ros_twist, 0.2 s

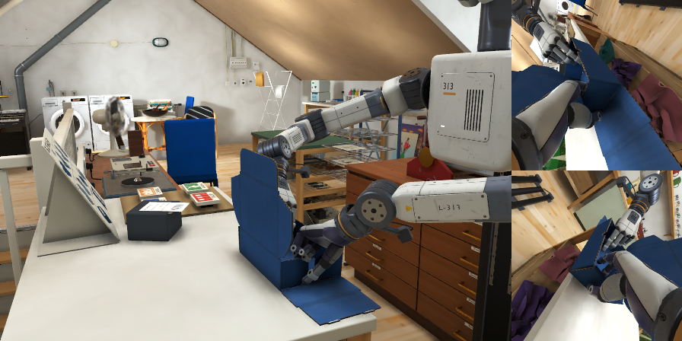R 576 -115 885, 39 8 -92, -7 100 5, 35, tips 19 36 124, 21 106 124, 3 65 119, -10 41 66, -21 39 60. L 597 96 865, 52 -2 -85, 2 100 -1, 29, tips 14 -45 122, 24 -113 121, 5 -65 120, -10 -41 64, -21 -39 59. Base. Camera 969 810 1264, -34 -91 -22, -93 36 -3

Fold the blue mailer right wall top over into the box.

right_twist: {linear: {x: -0.004, y: 0.001, z: 0.003}, angular: {x: 0.00, y: 0.00, z: 0.00}}
right_gripper: {position: 0.020}
right_thumb: {thumb_x: -0.012, thumb_y: 0.041, thumb_z: -0.019}
right_index: {index_x: 0.000, index_y: 0.000, index_z: 0.000}
right_middle: {middle_x: 0.000, middle_y: 0.000, middle_z: 0.000}
right_ring: {ring_x: 0.000, ring_y: 0.000, ring_z: 0.000}
right_little: {little_x: 0.000, little_y: 0.000, little_z: 0.000}
left_twist: {linear: {x: 0.000, y: 0.000, z: 0.000}, angular: {x: 0.00, y: 0.00, z: 0.00}}
left_gripper: {position: 0.014}
left_thumb: {thumb_x: 0.000, thumb_y: 0.000, thumb_z: 0.000}
left_index: {index_x: 0.000, index_y: 0.000, index_z: 0.000}
left_middle: {middle_x: 0.000, middle_y: 0.000, middle_z: 0.000}
left_ring: {ring_x: 0.000, ring_y: 0.000, ring_z: 0.000}
left_little: {little_x: 0.000, little_y: 0.000, little_z: 0.000}
cmd_vel: {linear: {x: 0.000, y: 0.000}, angular: {z: 0.00}}
